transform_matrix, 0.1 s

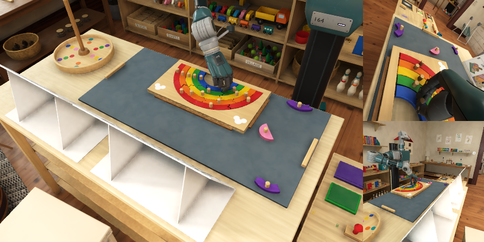R 409 -240 45, -6 1 -100, 47 88 -2, 6, tips 15 35 125, 24 55 126, 6 56 125, -10 41 63, -22 39 57. Base. Camera 1189 148 780, -54 -42 -73, -56 83 -6
matrix: -0.882 0.467 -0.060 0.409 0.467 0.884 0.005 -0.240 0.055 -0.023 -0.998 0.045; gripper: 0.006; thumb: 0.015 0.035 0.125; index: 0.024 0.055 0.126; middle: 0.006 0.056 0.125; ring: -0.010 0.041 0.063; little: -0.022 0.039 0.057
base: 0.000 0.000 0.000

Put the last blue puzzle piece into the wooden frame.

matrix: -0.882 0.467 -0.059 0.409 0.467 0.884 0.005 -0.238 0.054 -0.023 -0.998 0.044; gripper: 0.000; thumb: 0.016 0.039 0.123; index: 0.023 0.053 0.125; middle: 0.006 0.055 0.124; little: -0.021 0.039 0.057
